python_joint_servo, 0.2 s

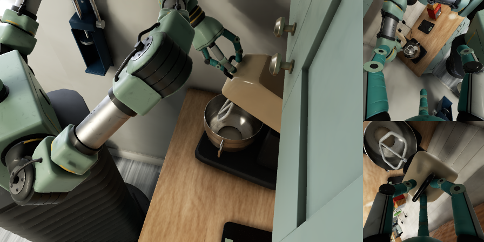R joints 127 8 -117 81 -135 126 -109, 594 -153 410, 39 -60 -70, 41 -57 71, 34, tips 0 -25 146, 22 12 146, -22 12 147. L joints 121 32 -37 102 -101 128 -109, 301 86 637, 22 -65 -73, -95 -30 -2, 142, tips 0 82 147, 71 -41 147, -71 -41 147. Torso joints 478. Camera 202 -584 971, 26 50 -82, 86 -50 -3
right.servo_j([2.216, 0.142, -2.036, 1.422, -2.348, 2.192, -1.894])
right.gripper.move(0.034)
right.move_thumb(0.000, -0.025, 0.146)
right.move_index(0.022, 0.012, 0.146)
right.move_middle(-0.022, 0.012, 0.147)
left.servo_j([2.114, 0.560, -0.650, 1.781, -1.760, 2.227, -1.901])
left.gripper.move(0.142)
left.move_thumb(0.000, 0.082, 0.147)
left.move_index(0.071, -0.041, 0.147)
left.move_middle(-0.071, -0.041, 0.147)
torso.move(0.478)

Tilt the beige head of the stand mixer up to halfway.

right.servo_j([2.244, 0.117, -2.032, 1.433, -2.341, 2.215, -1.883])
right.gripper.move(0.036)
right.move_thumb(0.000, -0.027, 0.146)
right.move_index(0.023, 0.014, 0.146)
right.move_middle(-0.023, 0.013, 0.147)
